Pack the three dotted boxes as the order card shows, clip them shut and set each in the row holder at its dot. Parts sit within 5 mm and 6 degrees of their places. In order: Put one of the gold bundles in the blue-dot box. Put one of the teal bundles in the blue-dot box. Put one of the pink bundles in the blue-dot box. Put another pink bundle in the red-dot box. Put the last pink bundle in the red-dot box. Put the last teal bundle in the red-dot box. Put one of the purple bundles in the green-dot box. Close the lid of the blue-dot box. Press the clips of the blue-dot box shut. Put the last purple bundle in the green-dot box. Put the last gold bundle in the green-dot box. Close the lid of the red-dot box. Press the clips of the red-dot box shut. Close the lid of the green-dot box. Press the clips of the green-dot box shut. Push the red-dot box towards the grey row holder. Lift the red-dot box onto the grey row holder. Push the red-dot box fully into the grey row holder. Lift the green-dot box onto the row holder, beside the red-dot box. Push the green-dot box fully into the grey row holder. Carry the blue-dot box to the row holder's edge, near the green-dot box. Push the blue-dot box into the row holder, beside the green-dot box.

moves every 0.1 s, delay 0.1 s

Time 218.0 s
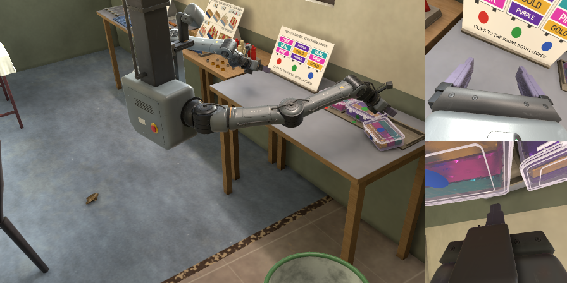C532 R689738662576563512484500599000e569705622 L557732794566552555568491427090e443680783

R503510502
R501506501
R500502500
hold
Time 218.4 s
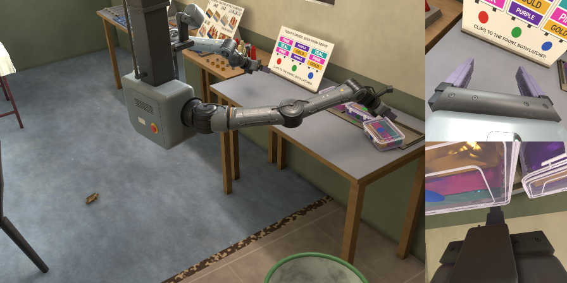C532 R690742662577563512484500599000e569707623 L557732794566552555568490427090e443680783

hold
hold
R498500501
R495500501
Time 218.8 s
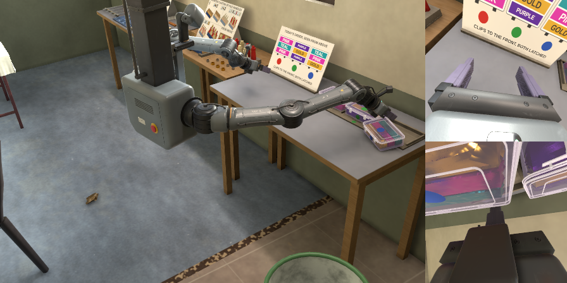C532 R690742662577563512484500599000e569707623 L557732794566552555568490427090e443680783

R494500500500501500500
R495501499
R495501500
R494501500
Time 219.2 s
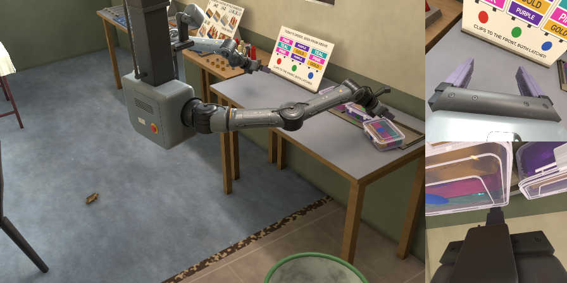C532 R688742662577563512485500599000e569708619 L557732794566552555568490427090e443680783

R494502500
R494502500
R493502500
R493502499
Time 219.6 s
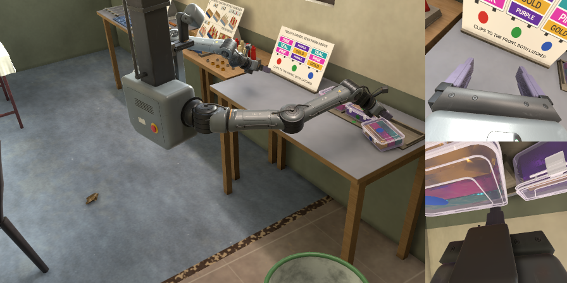C532 R685742663577563512485500599000e568709616 L557732794566552555568490427090e443680783

R494502499
R494501500
R494501500
R495501500
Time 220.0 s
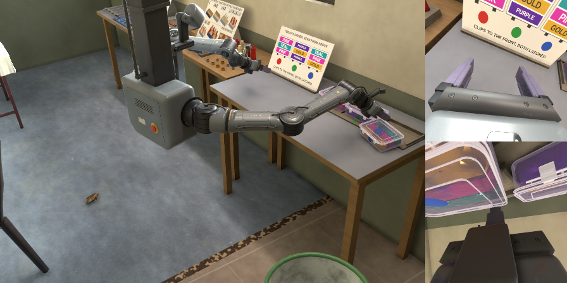C532 R683743663577563512485500599000e568710613 L557732794566552555568490427090e443680783

hold
hold
hold
R497501500
R494502499
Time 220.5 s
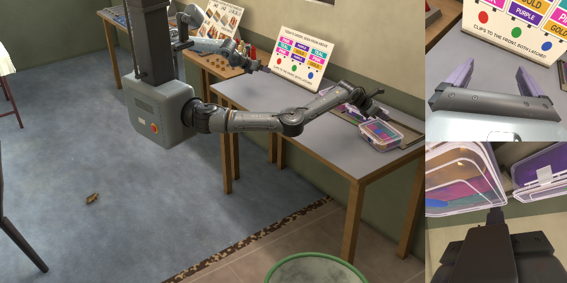C532 R682743663577563512485500599000e568710611 L557732794566552555568490427090e443680783

R492503499
R492502499
R495496499
R498488499500499500540
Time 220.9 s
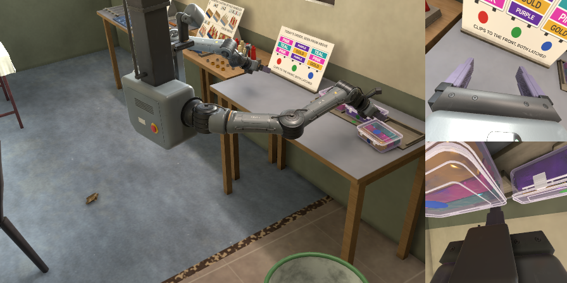C532 R679743662577563511485500599000e567711608 L557732794566552555568490427090e443680783

R497482496500499499540
R493483490500497499540
R484490479501493498540
R474498468501490497540
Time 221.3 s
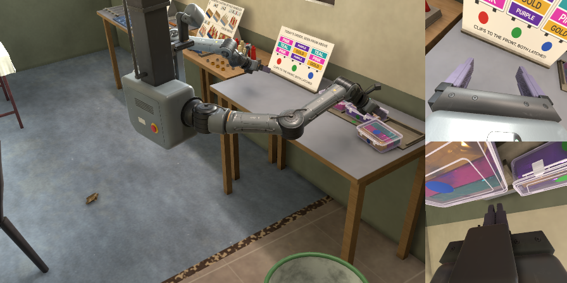C532 R676736660577562515481500598013e566709605 L557732794566552555568490427090e443680783

R468502463501488497540
R467502462502487497537
R467504463502486497500
R466507465501486497500
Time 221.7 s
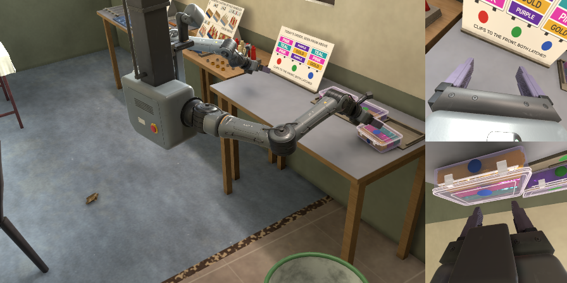C532 R662737644577557529464500593070e555709579 L557732794566552555568490427090e443680783

R466514467501488497500
R468521469502491498500e462490462
R476524476502493499500
R487523485502494499500
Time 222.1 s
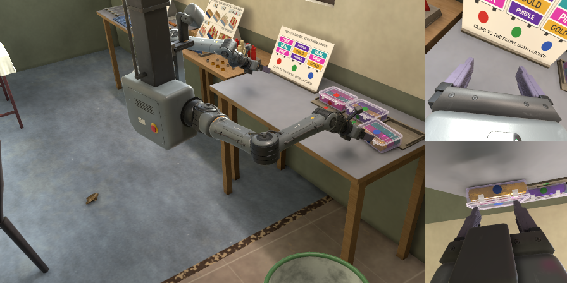C532 R647743631573554542450500587072e537705560 L557732794566552555568490427090e443680783

R502521495
R513518503
R516514507
R513511506
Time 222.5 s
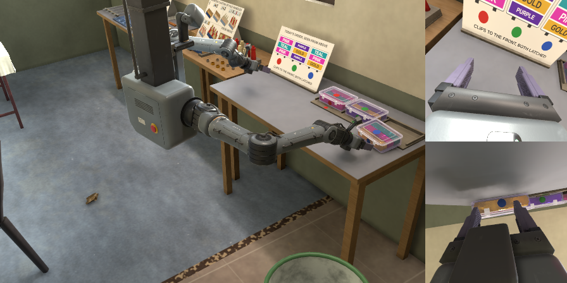C532 R649752629572553545447499585072e535704558 L557732794566552555568490427090e443680783

R506506503
hold
R500500499
hold
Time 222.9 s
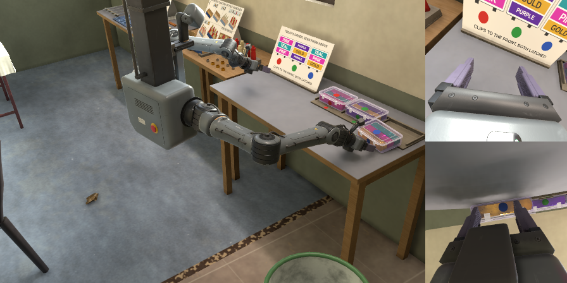C532 R651754630572553545447500585072e538705560 L557732794566552555568490427090e443680783

R501500500
R502500501
R504500502
R505501502499500500500
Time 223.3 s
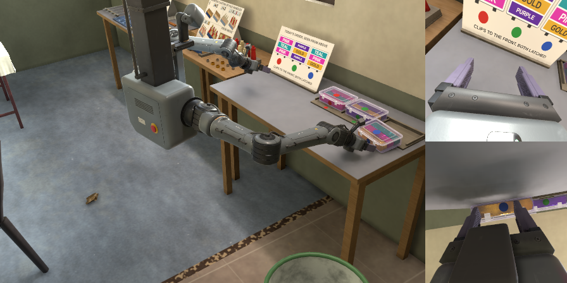C532 R652754631572553545447500585072e538706560 L557732794566552555568490427090e443680783

R506501502
R506500501
R506499500
R505499500
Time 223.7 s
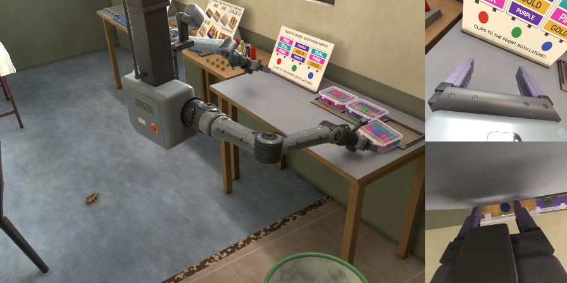C532 R655755631572553545447500585072e540706562 L557732794566552555568490427090e443680783

R506499501
R506499501
R506500501
R506500501
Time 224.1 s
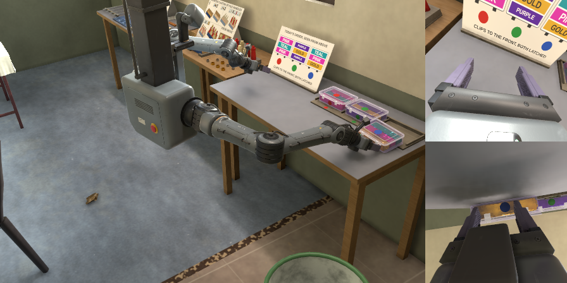C532 R657754631572553545447500585072e541707563 L557732794566552555568490427090e443680783

R506500500
R506500500
R506500500
R505500501
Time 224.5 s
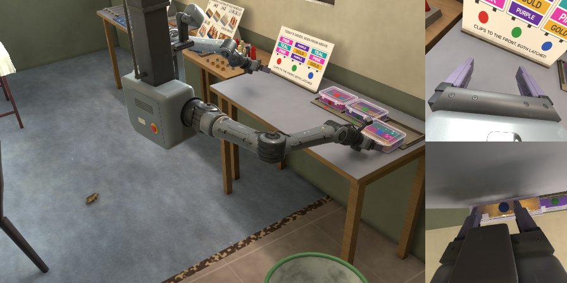C532 R660754631572553545447500585072e543708565 L557732794566552555568490427090e443680783

R505499501
R506499502
R506500502
R506500503
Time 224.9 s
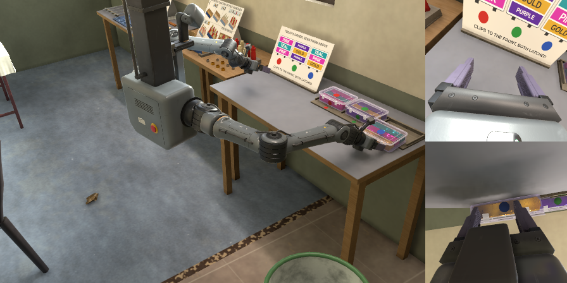C532 R662754631572553545447500585072e545708566 L557732794566552555568490427090e443680783

R506499503
R505499503
R505500503
R505500503
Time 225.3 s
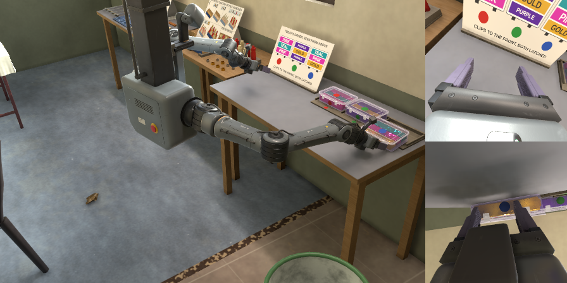C532 R664754632572553545447500585072e546709568 L557732794566552555568490427090e443680783

R505499503
R506499503
R506500504
R505500504
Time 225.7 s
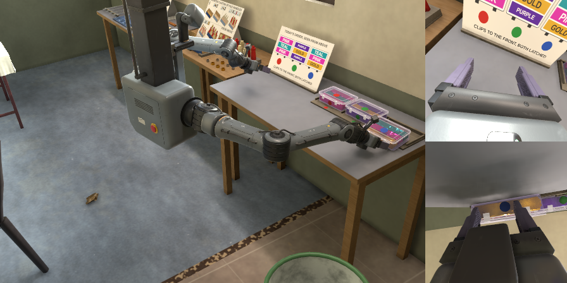C532 R666754633572553545447500585072e548710570 L557732794566552555568490427090e443680783

R505499503500500499500
R506499503
R506500503501500499500
R505500503
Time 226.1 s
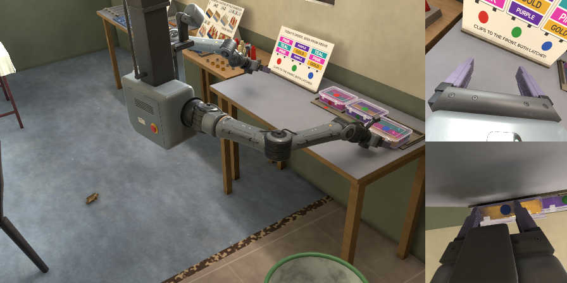C532 R669754635572553545447501584072e550710572 L557732794566552555568490427090e443680783

R505500503501501499500
R505499504
R505499503501500498500
R505499503
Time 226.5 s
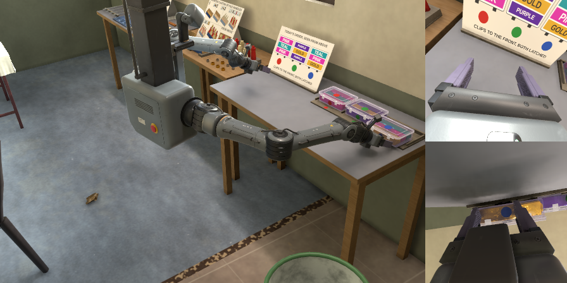C532 R671754636573551545447500585072e551711574 L557732794566552555568490427090e443680783

R505500503501500498500
R505499504501500498500
R505499503501500498500
R505499503501500498500
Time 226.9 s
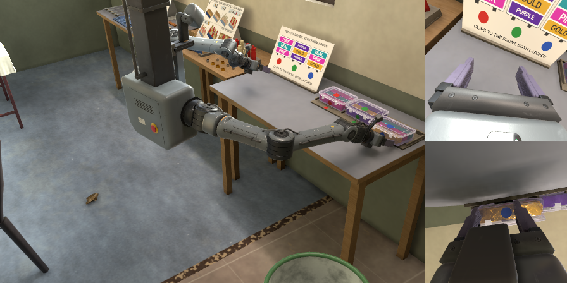C532 R673753637575548546447501585072e552712575 L557732794566552555568490427090e443680783

R505499503501500498500
R504499503501500499500
hold
hold
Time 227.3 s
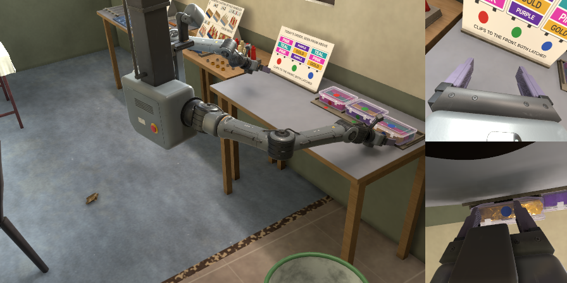C532 R675753639576546547447501585072e553713576 L557732794566552555568490427090e443680783

R501500500
R506499503502500498500
R511498506503500497500
R513498507503500496500
R513497508503500496500
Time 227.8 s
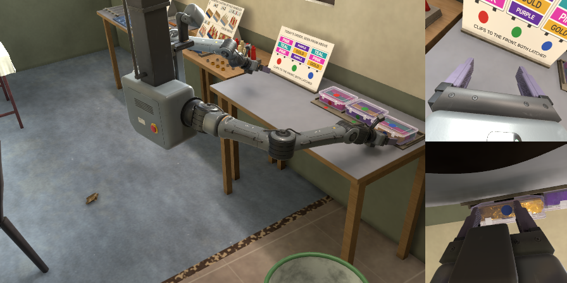C532 R677753639577543548447500585072e554713578 L557732794566552555568490427090e443680783

R510499506502501498500
R508500505501501499500
R508499505501500499500
R507499505501500499500
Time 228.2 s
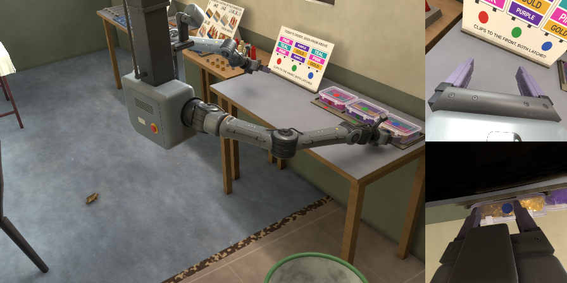C532 R682752642578538549447500585072e557715582 L557732794566552555568490427090e443680783

hold
R501500501
hold
hold
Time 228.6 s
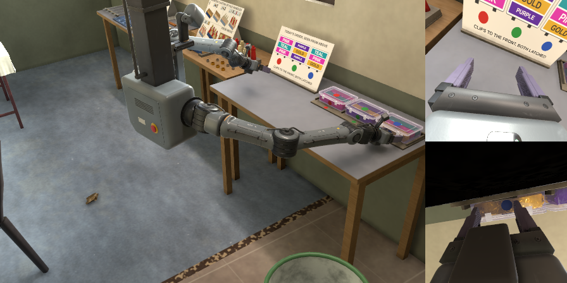C532 R684752643579537549447499585072e558716584 L557732794566552555568490427090e443680783

hold
R495499497
R489496493499499500500
R484490489498499501500
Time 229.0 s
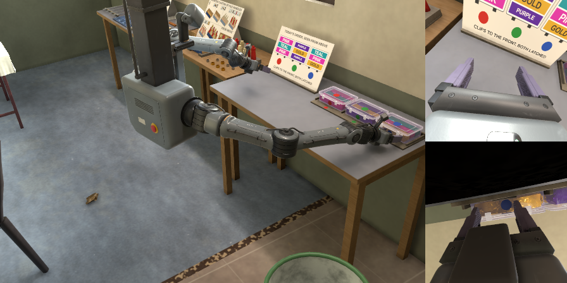C532 R682752643579537549447500585072e557716583 L557732794566552555568490427090e443680783

R482483488498500502518
R479473487497500504500
R476467486496500507500
R475464485496500507500
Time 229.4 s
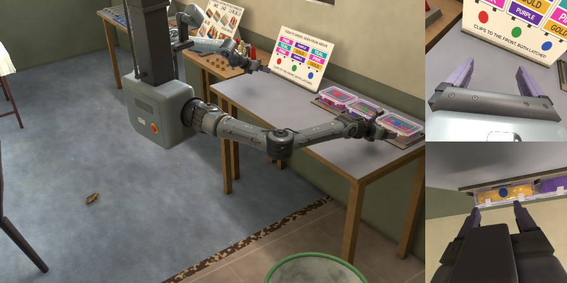C532 R673742637577543548447501585072e552711575 L557732794566552555568490427090e443680783

R476466486496500507500
R482475489496499505500
R489484493497499503500
R495492497499500502500
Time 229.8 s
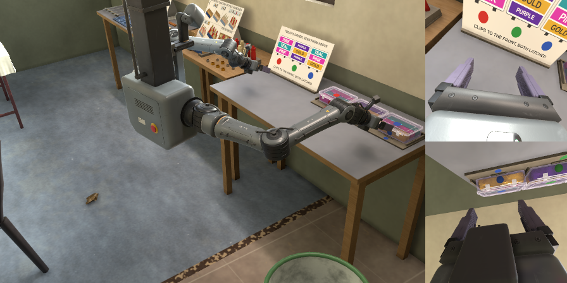C532 R664730632573552545447501585090e547707569 L557732794566552555568490427090e443680783

hold
hold
hold
hold
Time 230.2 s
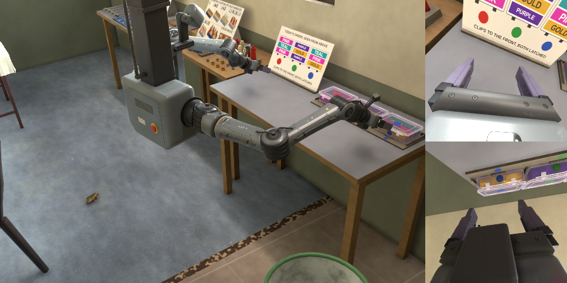C532 R663728632572552545447500585090e547707569 L557732794566552555568490427090e443680783

hold
hold
hold
hold
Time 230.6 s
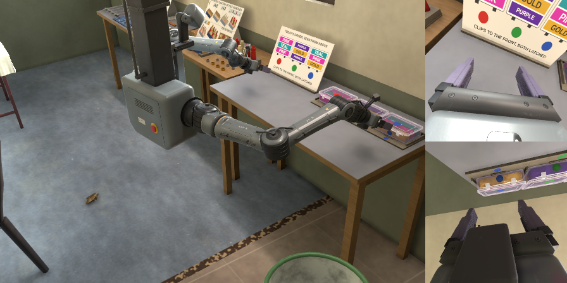C532 R663728632572552545447500585090e547707569 L557732794566552555568490427090e443680783

hold
hold
hold
hold
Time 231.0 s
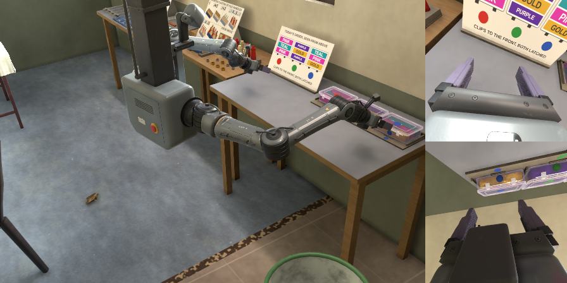C532 R663728632572552545447500585090e547707569 L557732794566552555568490427090e443680783

done
